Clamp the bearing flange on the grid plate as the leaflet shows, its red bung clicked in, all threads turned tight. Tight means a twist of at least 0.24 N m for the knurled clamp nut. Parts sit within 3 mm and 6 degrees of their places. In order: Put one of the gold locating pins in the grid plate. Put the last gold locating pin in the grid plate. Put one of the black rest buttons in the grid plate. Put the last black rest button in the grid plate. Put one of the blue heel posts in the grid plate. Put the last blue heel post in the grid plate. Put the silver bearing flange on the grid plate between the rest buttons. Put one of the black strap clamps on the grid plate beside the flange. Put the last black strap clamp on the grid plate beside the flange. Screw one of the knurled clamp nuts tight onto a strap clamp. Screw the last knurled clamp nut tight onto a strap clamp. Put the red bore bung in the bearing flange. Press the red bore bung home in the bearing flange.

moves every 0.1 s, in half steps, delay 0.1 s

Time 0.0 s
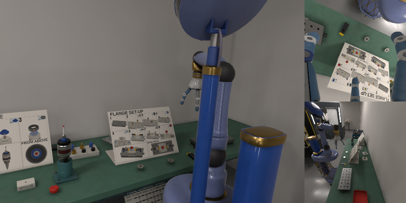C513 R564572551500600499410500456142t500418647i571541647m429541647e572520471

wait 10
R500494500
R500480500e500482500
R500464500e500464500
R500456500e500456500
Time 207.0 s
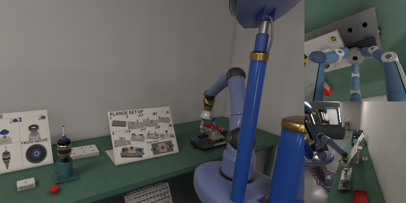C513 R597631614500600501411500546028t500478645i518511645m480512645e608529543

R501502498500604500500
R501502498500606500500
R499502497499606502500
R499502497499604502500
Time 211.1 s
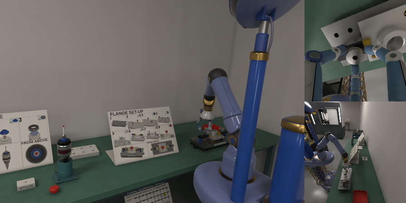C513 R597632614500600500600500492043t500470646i525515647m475515646e589531542

R500500500502398501500m499501500e533492500
R500498500500398500500
R500498500501398498500
R500500500500398500500
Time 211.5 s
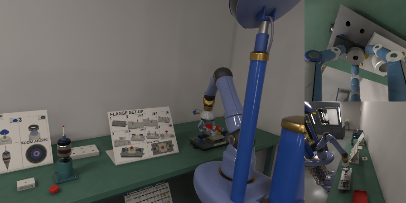C513 R597632614500600500576500565045t500470646i526515647m474515646e595530542

R500500500500398500500
R502500501500396500500
R500498500500396500500
R500498500500398500500
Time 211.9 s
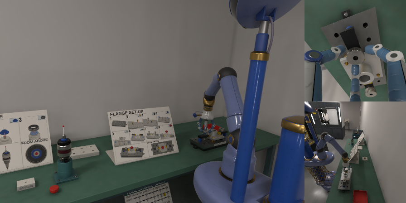C513 R597632614500600500506500600045t500470646i526515647m474516646e601529543

R501500498502398501500
R501500498503396499500
R500498500501396498500
R500500500498398499500
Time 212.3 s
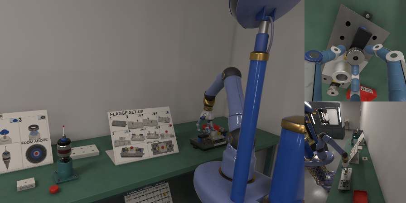C513 R597632614500600501433499574045t500470646i526515647m474516646e606529543

R500502500500398500500
R500500500500398500500
R501498498501398498500
R500500500501396498500
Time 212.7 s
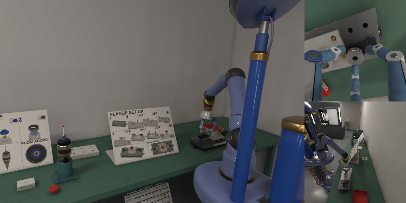C513 R597632614500600500400500505045t500470646i526515647m474516646e612530544

R500500500500396500500
R500500500500400500500e535508505
R500500500502418501500
R501500498500438500500
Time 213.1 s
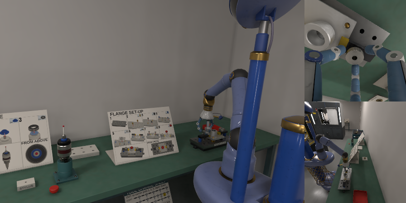C513 R597632614500600500425500434045t500470646i526515647m474516646e618531544

R500500500500468500500
hold
R500498500500498500500
hold
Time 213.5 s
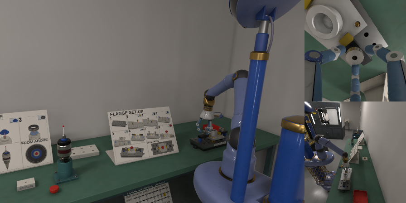C513 R597632614500600500440500420045t500470646i526515647m474516646e619532545

hold
R501500498500502500500t500502500i497498500m502499500
Rt500504500i495497500m504497500
R500500500500502500500t500504500
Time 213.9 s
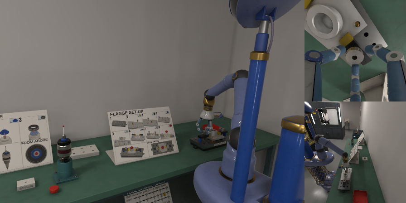C513 R597632613500600500440500420042t500471646i525515647m474515646e619532545

R500500500500502500500t500504500i495497500m504498500
R500500500500502500500t500504500i495497500m504498500
R500500500500506500500t500499500i495497500m504498500
R500500500500524500500t500501500i498499499m501499500
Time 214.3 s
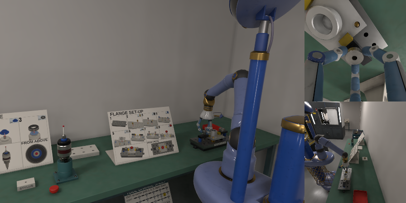C513 R597632614500600500439500421033t500474647i520512647m478513647e619532545

R500502500500546500500t500514495i483490491m516491492
R500502500500572500500t500526487i469483478m530482480
R500502500500594500500t500526486i469483477m530480478
R500500500500602500500i469483477m530479478
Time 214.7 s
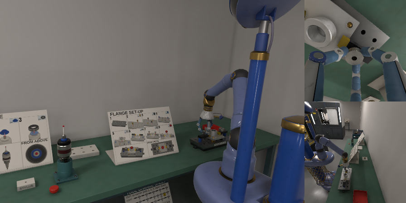C513 R597632613500600500411500454028t500477646i518510646m482514646e615530544

R502500501499604502500t500528485i467481475m532477475
R502500501499604502500t500530482i464479470m535475471
R502500501500604500500
R502500501500604500500m534474471
